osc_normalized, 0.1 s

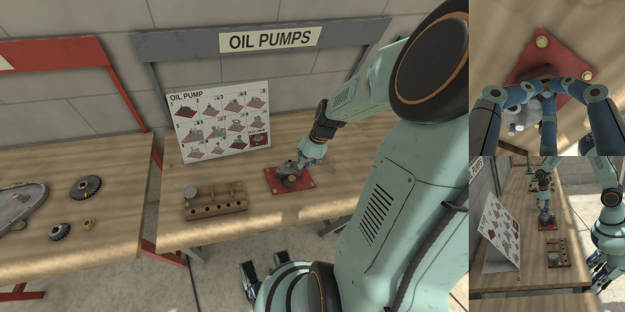R 351 -175 78, 1 0 -100, -100 -4 -1, 12, tips 0 -14 146, 13 4 145, -10 10 145. Base. Camera 47 191 633, 59 -16 -79, -25 -97 0

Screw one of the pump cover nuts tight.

[0.000, 0.000, 0.000, -0.006, 0.002, 0.092, 0.77, 0.000, -0.014, 0.004, 0.012, 0.009, 0.001, -0.014, 0.006, 0.001, 0.000, 0.000, 0.000]
